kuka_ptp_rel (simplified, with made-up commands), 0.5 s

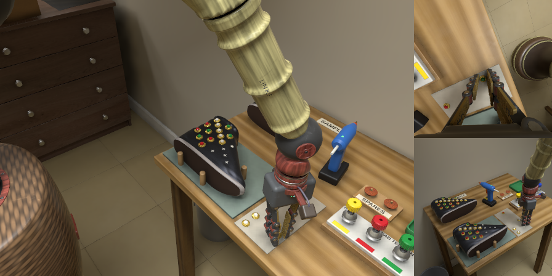R joints 22 44 19 88 0 29 -99, 607 -228 24, 1 0 -100, -98 22 -1, 21. Torso joints 265. Camera 226 -577 694, 38 68 -63, 88 -48 0

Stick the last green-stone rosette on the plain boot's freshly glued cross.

PTP_REL {A1 -0.07, A2 -0.99, A3 -0.17, A4 0.51, A5 0.07, A6 0.80, A7 0.00}
GRIP(15.0)
